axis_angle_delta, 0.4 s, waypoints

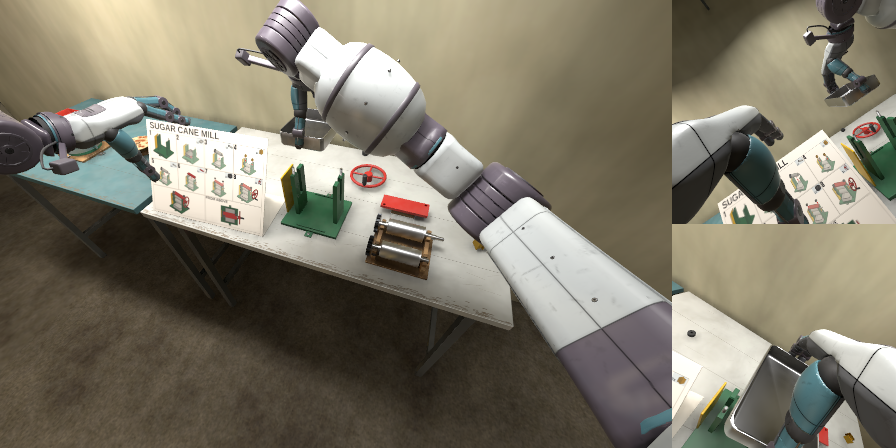R 815 58 325, 4 0 -100, 94 -33 4, 119, tips 21 -26 145, 30 139 145, 6 139 149. L 703 380 335, 48 -22 -85, -77 37 -53, 119, tips 21 14 152, 30 -130 154, 6 -130 154. Base. Head 0 48. Camera 173 0 660, 67 0 -74, 0 -100 0

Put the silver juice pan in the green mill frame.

right position: 0.0 0.1 -0.6; thumb: -0.2 2.3 0.7; index: -0.1 -1.9 0.5; middle: 0.1 -1.9 0.3
left position: 0.0 0.0 0.0; thumb: 0.0 0.0 0.0; middle: 0.0 0.0 0.0
